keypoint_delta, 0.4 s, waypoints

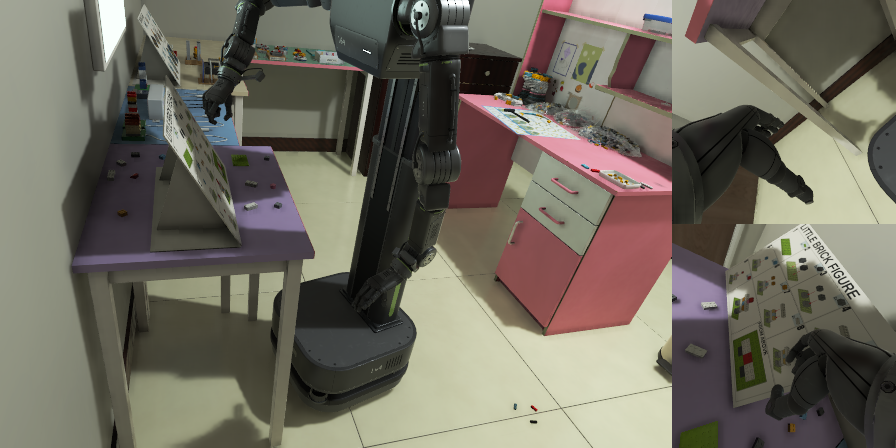R -265 453 1228, 0 100 -1, -44 -1 -90, 22, tips 13 15 90, 14 64 92, 5 37 62, -8 34 56, -18 33 50. L 205 821 963, -14 97 -19, 88 21 43, 81, tips 13 10 103, 18 -89 104, 3 -90 105, -11 -90 102, -24 -88 86. Base. Camera 1361, 7 51 86, 99 -13 0

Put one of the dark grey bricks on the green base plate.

R479559581498500497502501505t500499501i500500500m500500501r500499500l501500500 L500500500500500500500500500 B500500500
